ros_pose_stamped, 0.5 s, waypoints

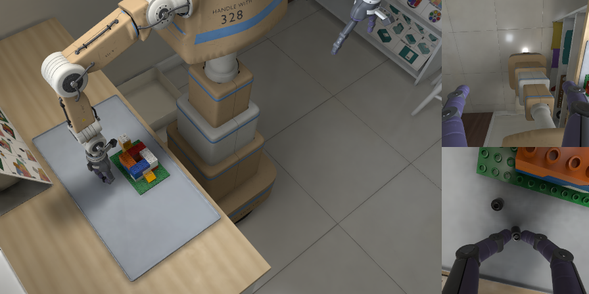R 68 -561 34, 0 0 -100, 96 27 0, 11, tips 0 -13 146, 0 15 146. L 384 142 538, 0 0 -100, 0 -100 0, 126, tips 0 75 146, 0 -74 147. Base. Camera 878 -799 1458, -39 38 -84, 62 78 6
right_pose: {position: {x: 0.0683, y: -0.5609, z: 0.0341}, orientation: {x: -0.606, y: -0.796, z: 0.000, w: 0.001}}
right_gripper: {position: 0.0107}
right_thumb: {thumb_x: 0.0000, thumb_y: -0.0126, thumb_z: 0.1460}
right_index: {index_x: 0.0000, index_y: 0.0147, index_z: 0.1464}
left_pose: {position: {x: 0.3835, y: 0.1423, z: 0.5376}, orientation: {x: -1.000, y: 0.000, z: 0.001, w: 0.001}}
left_gripper: {position: 0.1261}
left_thumb: {thumb_x: 0.0000, thumb_y: 0.0746, thumb_z: 0.1460}
left_index: {index_x: 0.0000, index_y: -0.0740, index_z: 0.1465}
base: {forward: 0.0000, left: 0.0000, turn_left: 0.000}

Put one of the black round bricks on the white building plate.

right_pose: {position: {x: 0.0359, y: -0.5033, z: 0.1170}, orientation: {x: -0.654, y: -0.757, z: -0.002, w: 0.000}}
right_gripper: {position: 0.0000}
right_thumb: {thumb_x: 0.0000, thumb_y: -0.0016, thumb_z: 0.1410}
right_index: {index_x: 0.0000, index_y: -0.0014, index_z: 0.1393}
left_pose: {position: {x: 0.3834, y: 0.1425, z: 0.5377}, orientation: {x: -1.000, y: 0.000, z: 0.001, w: 0.000}}
